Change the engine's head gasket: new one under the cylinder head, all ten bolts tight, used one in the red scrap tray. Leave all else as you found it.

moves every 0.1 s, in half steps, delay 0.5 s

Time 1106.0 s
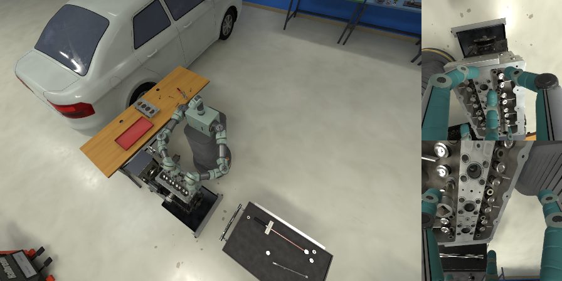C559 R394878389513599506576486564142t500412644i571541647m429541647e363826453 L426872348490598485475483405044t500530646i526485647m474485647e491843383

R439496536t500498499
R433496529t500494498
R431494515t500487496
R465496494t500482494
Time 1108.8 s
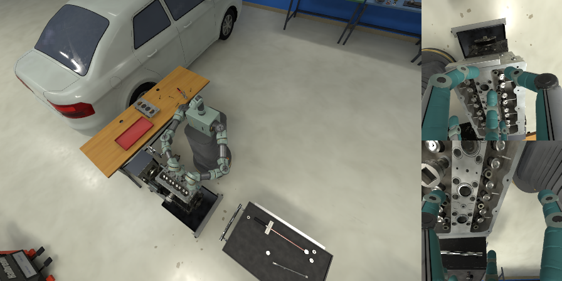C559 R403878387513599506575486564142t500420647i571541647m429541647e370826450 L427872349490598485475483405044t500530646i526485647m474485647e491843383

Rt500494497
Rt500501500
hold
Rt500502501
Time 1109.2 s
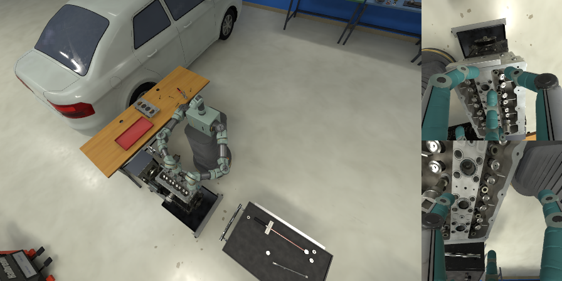C559 R392878393513599505575487565142t500421648i571541647m429541647e358825456 L427872349490598485476483405044t500530646i526485647m474485647e491843383

hold
hold
R511498493
R528498481
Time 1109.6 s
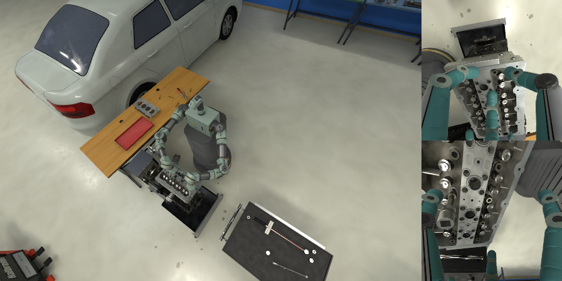C559 R388878392514599506575486564142t500416646i571541647m429541647e358825456 L426872348490598485475483405044t500530646i526485647m474485647e491843383

R543496473
R549496473
R549496473
R554498478t500504502
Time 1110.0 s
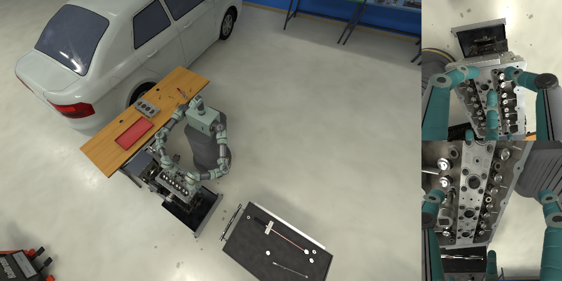C559 R389878392514599505575486564142t500418646i571541647m429541647e358825456 L426872349490598485475483405044t500530646i526485647m474485647e491843383

R558502498t500507503
R551506523t500506502
R518504536t500501500
R478500537
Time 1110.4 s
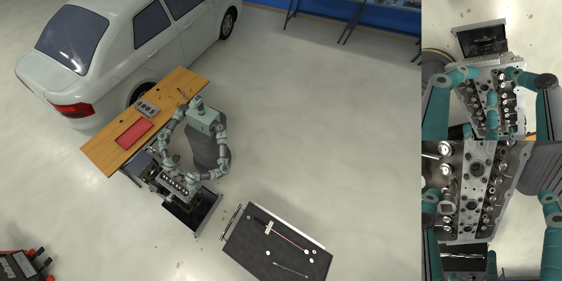C559 R395877387513599506576486564142t500413645i571541647m429541647e365825452 L426872348490598485475483405044t500530646i526485647m474485647e491843383

R453496533
R449496531t500499500
R447498534
R443498530t500493498
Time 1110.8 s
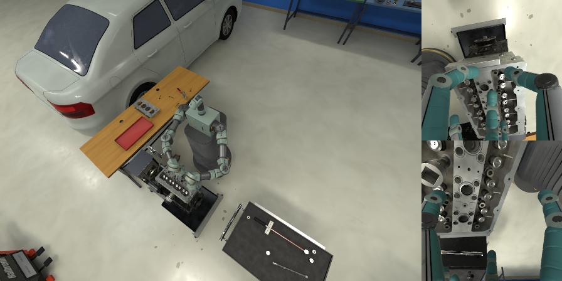C559 R405878387513599505575486564142t500420647i571541647m429541647e370826450 L427872349490598485475483405044t500530646i526485647m474485647e491843383

R439494508t500491497
R448490485
R481490472t500500499
R521494474t500501500
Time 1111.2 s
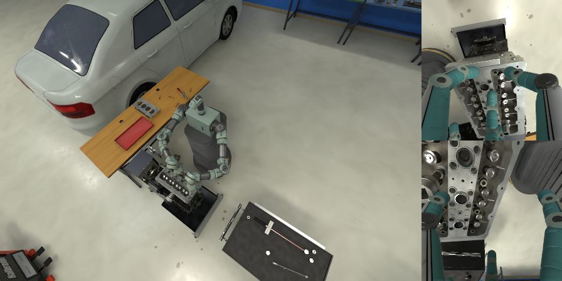C559 R399878392514599505575486565142t500425649i571541647m429541647e363826453 L426872349490598485475483405044t500530646i526485647m474485647e491843383

R546496477
R550496477
R548496475
R552498478t500504502
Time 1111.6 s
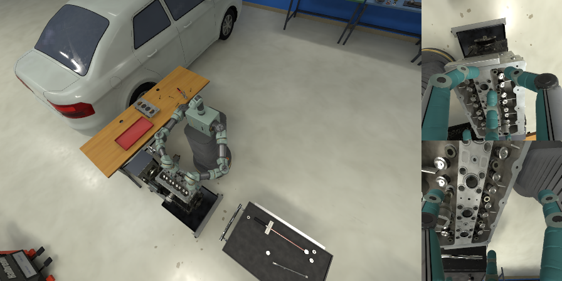C559 R388878392514599505575486564142t500416646i571541647m429541647e357826456 L426872349491598485475483405044t500530646i526485647m474485647e491843383

R558502498t500507503e541496488
R550506521e506498499
R518504536t500501500e473500509
R480500536
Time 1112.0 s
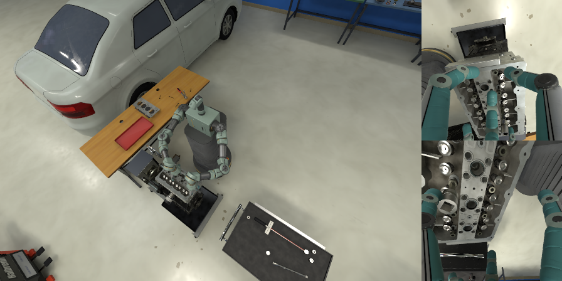C559 R395877387513599506576486564142t500413645i571541647m429541647e365826452 L426872349490598485475483405044t500530646i526485647m474485647e491843383

R453496533
R449496531t500499500
R449498533
R443498530t500494498
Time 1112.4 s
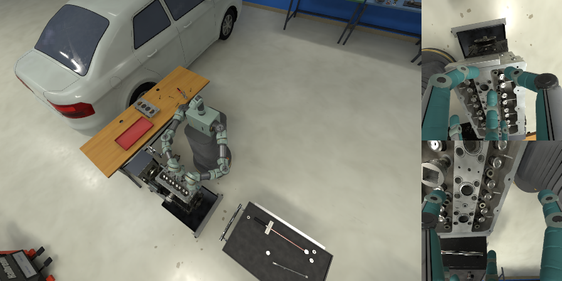C559 R404878386513599506575486564142t500419647i571541647m429541647e372825450 L427872348490598485475483405044t500530646i526485647m474485647e491843383

R439494508t500491497
R446490486
R481490474t500499500
R521494474t500501500
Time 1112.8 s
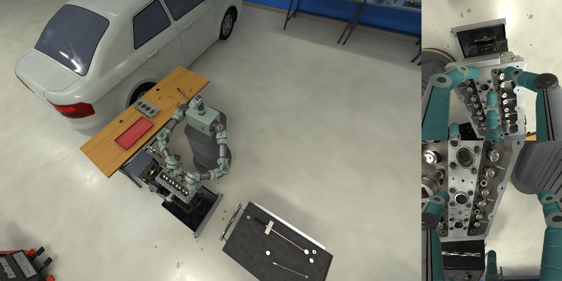C559 R399878392514599505575486565142t500424649i571541647m429541647e363825453 L426872349490598485475483405044t500530646i526485647m474485647e491843383

R546496477t500502500
R550496477
R548496475
R554498478t500504502
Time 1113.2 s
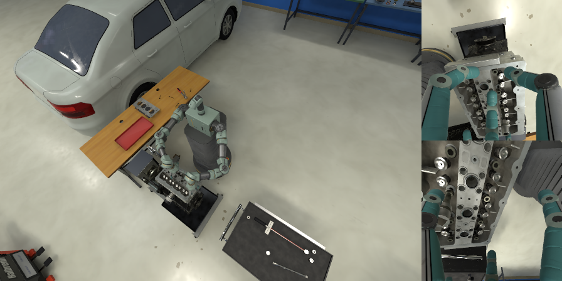C559 R388877392514599505575486564142t500416646i571541647m429541647e357825456 L426872349491598485475483405044t500530646i526485647m474485647e491843383

R560502498t500507503
R552506521t500507503
R518504536t500502501
R480500536t500499500
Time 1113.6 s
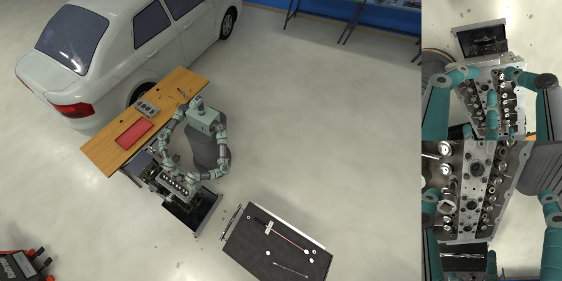C559 R394877387513599506576486564142t500413644i571541647m429541647e365825452 L426872349490598485475483405044t500530646i526485647m474485647e491843383

R453498533t500498499
R449496531
R449498533
R443496530t500494498
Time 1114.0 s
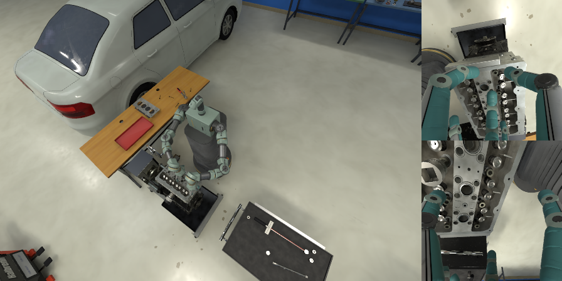C559 R405878387513599505575486564142t500420647i571541647m429541647e370826450 L427872348490598485475483405044t500530646i526485647m474485647e491843383

R439494508t500492497
R444490488
R464490482t500499500
Rt500501501
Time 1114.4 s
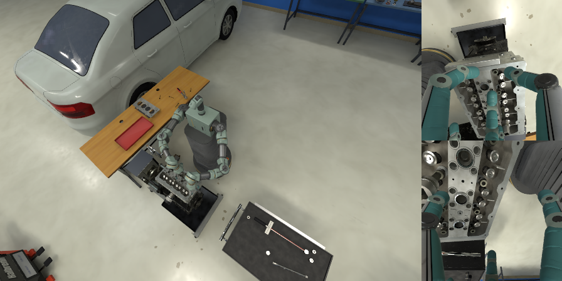C559 R399878392514599505575486565142t500424649i571541647m429541647e363826453 L426872349490598485475483405044t500530646i526485647m474485647e491843383

hold
hold
hold
R516498496
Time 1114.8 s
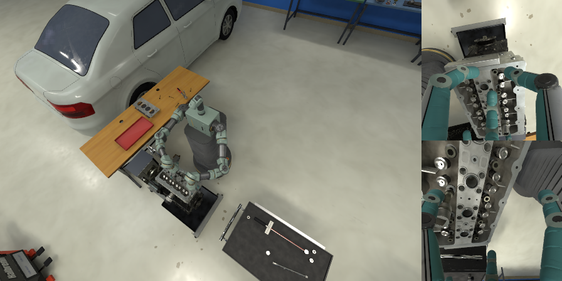C559 R388877393514599505575486564142t500416646i571541647m429541647e357826456 L426872349491598485475483405044t500530646i526485647m474485647e491843383

R535500486
R550500479
R552500474
R550498475
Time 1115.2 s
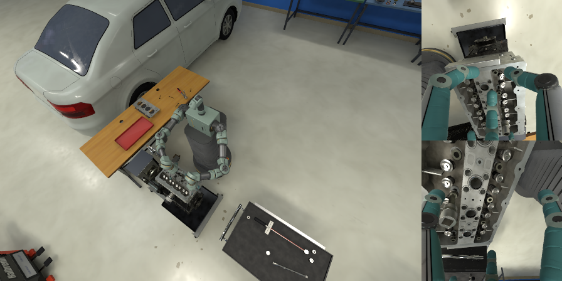C559 R388877392514599505575486564142t500418647i571541647m429541647e358826456 L426872349490598485475483405044t500530646i526485647m474485647e491843383

R556498476t500504501
R558502498t500507502e544498481
R552504521t500507502
R516502537t500501500
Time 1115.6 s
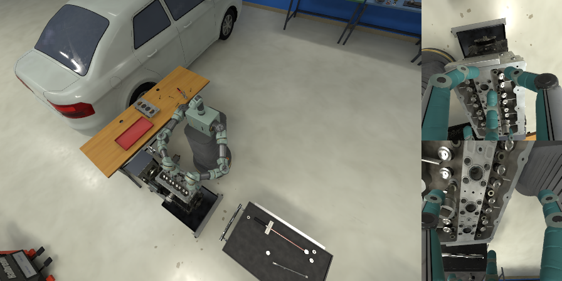C559 R394877388513599506576486564142t500415646i571541647m429541647e365826452 L426872349490598485475483405044t500530646i526485647m474485647e491843383

R480500538t500499500
R453498533
R449496531t500499500
R447496534
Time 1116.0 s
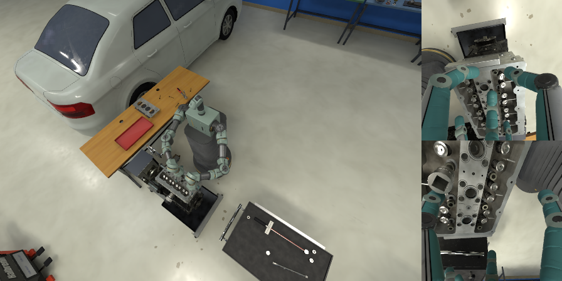C559 R403878386513599506575486564142t500419647i571541647m429541647e372825449 L427872348490598485475483405044t500530646i526485647m474485647e491843383

R441496530t500494498
R439494508t500491497
R448492485
R483492474t500499500
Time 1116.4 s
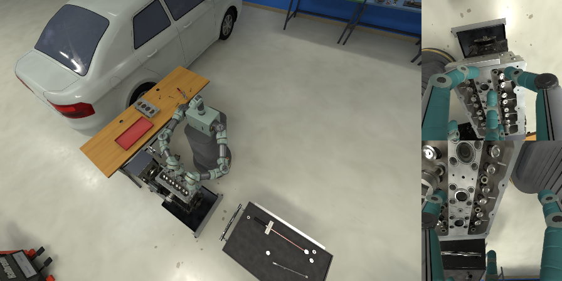C559 R401878391514599505575486565142t500422648i571541647m429541647e365825452 L426872349490598485475483405044t500530646i526485647m474485647e491843383

R521494474t500501500
R546496477
R550496477t500501500
R548496475
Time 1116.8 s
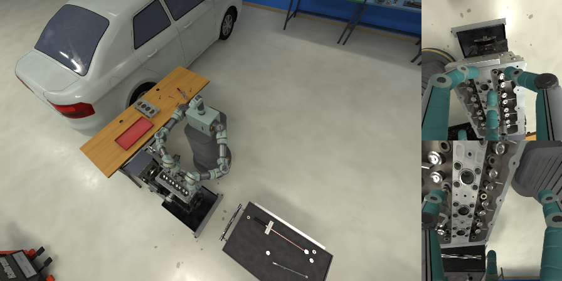C559 R391878394514599505575486564142t500417647i571541647m429541647e357825457 L426872349490598485475483405044t500530646i526485647m474485647e491843383

R548498477
R554502496t500503501
R548506521
R518504536
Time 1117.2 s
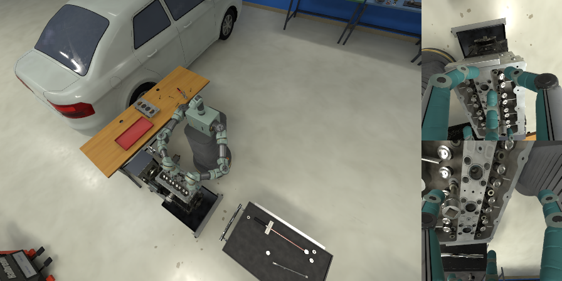C559 R394877388514599506575486564142t500417646i571541647m429541647e365825452 L427872349490598485475483405044t500530646i526485647m474485647e491843383

R480500536
R453496533
R449496533t500499500e452496521
R449496535
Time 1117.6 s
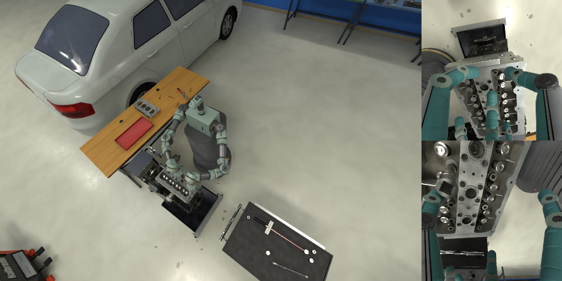C559 R403878386514599506575486564142t500418647i571541647m429541647e372826449 L426872348490598485475483405044t500530646i526485647m474485647e491843383

R437498533
R435492513t500494498
R440490486t500492497
R481490472t500498499
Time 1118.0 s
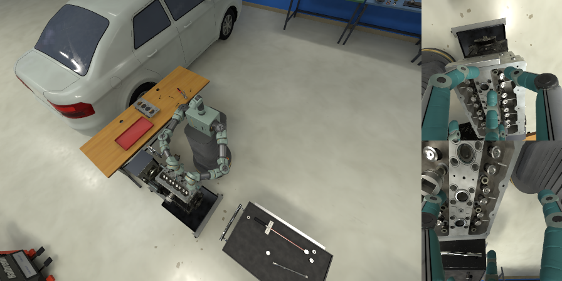C559 R400878391514599505574486566142t500423648i571541647m429541647e364826453 L426872349490598485475483405044t500530646i526485647m474485647e491843383

R523494469t500501500
R550496475
R552496476
R548496477
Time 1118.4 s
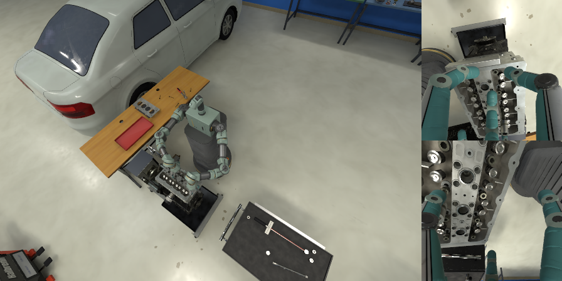C559 R389877394514599505575486564142t500417647i571541647m429541647e357825457 L426872349491598485475483405044t500530646i526485647m474485647e491843383

R548498479
R552502499t500503501
R548506521
R518504534
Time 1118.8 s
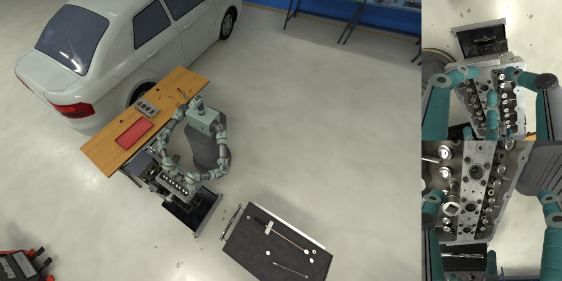C559 R393877388514599506575486564142t500417646i571541647m429541647e363825453 L426872348490598485475483405044t500530646i526485647m474485647e491843383

R482500536
R453496533
R449496531
R451496533t500499500
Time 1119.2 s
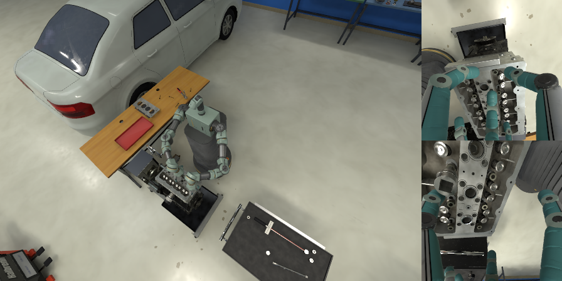C559 R403878386514599506575486564142t500418647i571541647m429541647e372825450 L426872348490598485475483405044t500530646i526485647m474485647e491843383

R443498530
R433496513t500492497
R438492488t500493497
R462492482t500498499
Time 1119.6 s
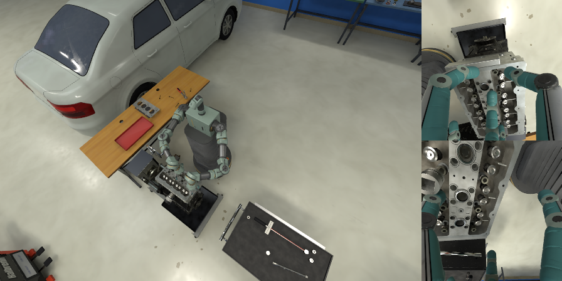C559 R400878391514599505575486565142t500420647i571541647m429541647e365825452 L426872349490598485475483405044t500530646i526485647m474485647e491843383

R485494490t500501500
hold
hold
hold
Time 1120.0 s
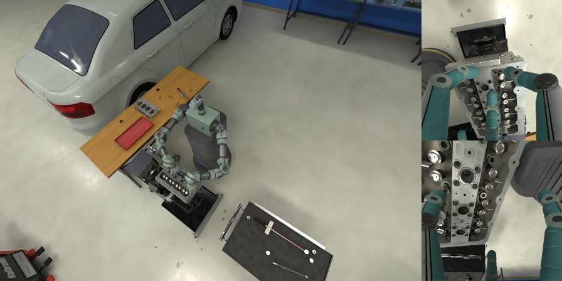C559 R391877394514599505575486565142t500418647i571541647m429541647e357826457 L426872349490598485475483405044t500530646i526485647m474485647e491843383

R495466513t500505501i496498500m504498500 L499498514498512498500t500504500i504498500m496497500
R490442519500502500500t500513501i490494500m511494500 L500500520498524496500t500509500i508496500m492495500
R468442523496516502500t500512500 L503502528497532494500i507496500
R446472524494530505500t500509499i492495499m508495499e457476529 L505500530497534494500
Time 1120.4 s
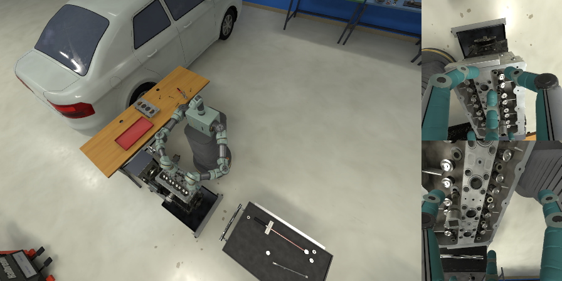C559 R388877392514599506575486564142t500418646i571541647m429541647e358826456 L426872348490598485475483405044t500530646i526485647m474485647e491843383

R424498524494540505500t500505499i492495499m508495499e444490538 L505502532497534494500e510506501
R418506521494544505500t500505500i491495500m509495500 L503504530497536494500e508506501
R416506521492544505500t500505500i490495500m510494500 L501504530497536494500
R418506521493544507500t500506500i490494500m510494500 L501502530497534494500
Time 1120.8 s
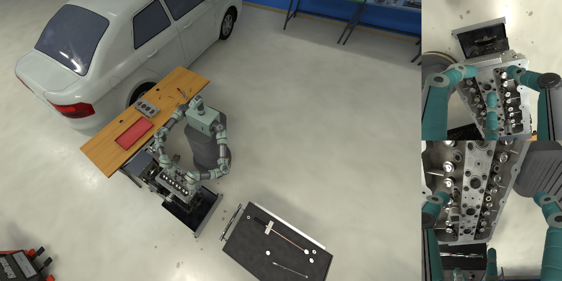C559 R386871393514599505576486564130t500427647i564537648m437537648e357823457 L426873350490598485467483407056t500536646i531482647m469482647e492843383

R418506523493544507500t500507500i490495500m510494500 L505502530495534494500
R420504522493544507500t500508500i490494500m510494500 L505500530495534494500
R420504522493544507500t500508500i490494500m510494500 L505502530495534494500
R420506522493542507500t500508500i490494500m510494500 L503502530497534494500e504498500
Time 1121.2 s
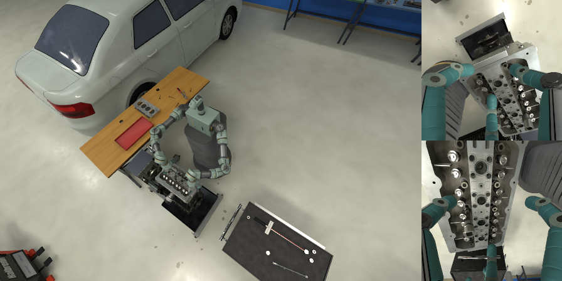C559 R374870396511599499589490545109t500435647i554531647m447531647e348819463 L427874355491598485448482416062t500539646i534481647m466481647e494844383

R418508523495544507500t500508500i490494500m510494500 L503502530497534494500
R418506521492544505500t500510500i495497500m505497500 L503502528497534494500
R418504521492544505500t500512500i495497500m505497500 L503502528497534494500
R420506520493544507500t500512500 L503502530497536494500
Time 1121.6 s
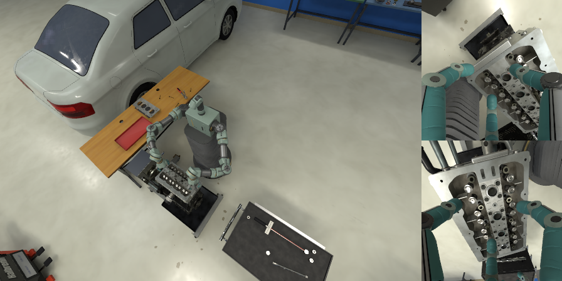C559 R358872400505599491598496517082t500446647i540523647m460523647e337819473 L428875360491598485430483431062t500539646i534481647m466480647e496845383

R420506520493544507500t500503499i493496498m507496498 L503502530497536494500
R424506520492548505500t500513497i481489493m519489493 L505502530497536494500e502496500
R445502516492574497500t500503500i496498499m503498499 L505504528497534494500
R473500509491602489500t500512498i491495497m509495497 L505502528495534494500
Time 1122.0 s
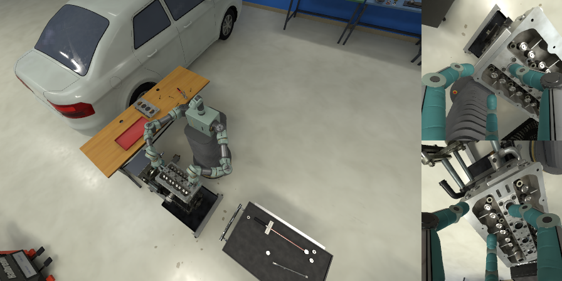C559 R346873402500599487600499494063t500455647i532518647m468518647e332819478 L428875364491598485418484445062t500539646i534481647m466480647e497845383

R494496503490626481500t500497501i511506503m489506503 L503502530495534494500
R502496502490634479500 L505502530497534494500
R502498502488636477500t500494502e512468495 L505502530497534494500
R502498502488634479500m496503501 L505504530497534494500e500496500
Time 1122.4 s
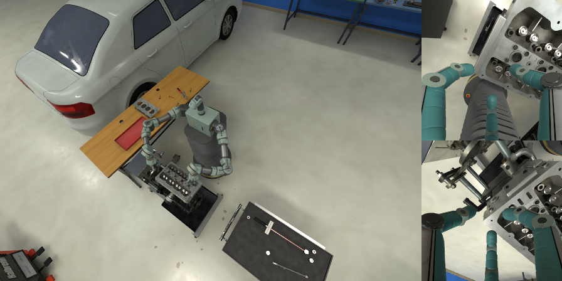C559 R332875405493598484594502467036t500468645i520511644m480511643e328819485 L429876369491599485408487464062t500539646i534481647m466480647e498846383

R500498502488634479500 L503502528497534494500
R502496504488634477500 L503502528497534494500
R500496504488636477500 L505502528497534494500
R500496504488636477500 L505504530497536494500
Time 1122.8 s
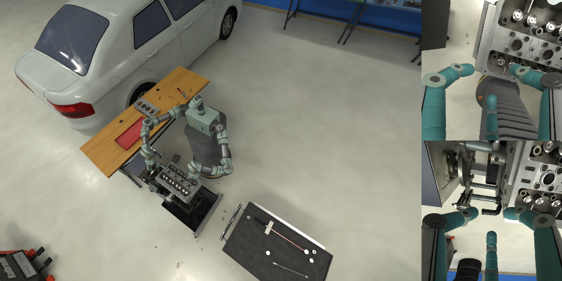C559 R330875406491598484538489408049t500467646i528516646m472516646e328814486 L430877374492598485401490487062t500539646i534481647m466480647e500846384

R500498502488636477500 L505504530495534494500
R500496502488636477500 L503504530497534494500e500500500
R502496502488634479500e515482488 L503502528497534494500e500496500
R500496504488634479500e509492491 L505500528497534494500
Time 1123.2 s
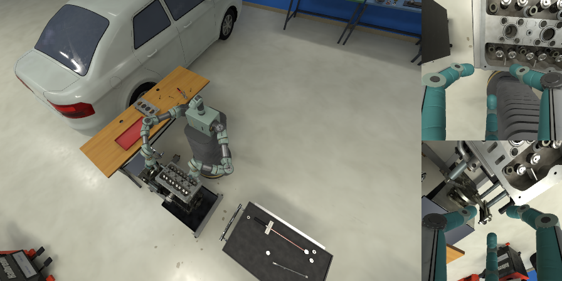C559 R330875406491598484469482407052t500466647i529517646m471517646e329809486 L430878378492598485400493505062t500539646i534481647m466480647e501845384

R502498504488634479500 L505502528497536494500
R500498504488628479500 L503502528497532494500
R500498504492590485500 L502502520498524496500
R500498502495548492500 L501500512
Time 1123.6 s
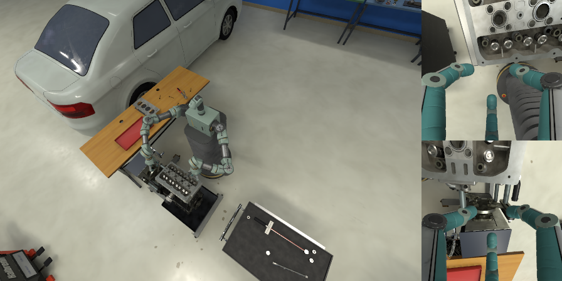C559 R329875406491598484405487470052t500466647i529517646m471517646e332802485 L431879383492598484404497528062t500539646i534481647m466480647e501845384

hold
hold
hold
hold
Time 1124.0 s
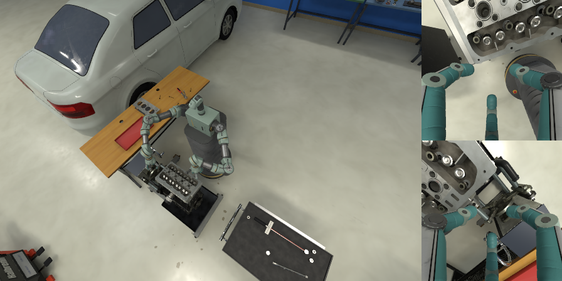C559 R330875406491598484407498537052t500466647i529517646m471517646e334800485 L432880387492598484411500545062t500539646i534481647m466480647e501846384

hold
R502496504
R504496504 L502498502
hold
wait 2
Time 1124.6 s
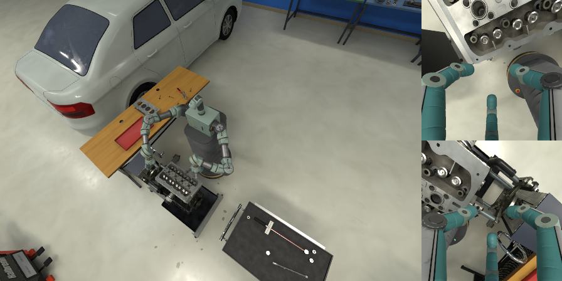C559 R329875406491598484413500549052t500466647i529517646m471517646e334799484 L432880387492598484412501548062t500539646i534481647m466480647e501846384

B500501499
B501509495
B503523487
B506538478
B508548472
L511502491 B508551471
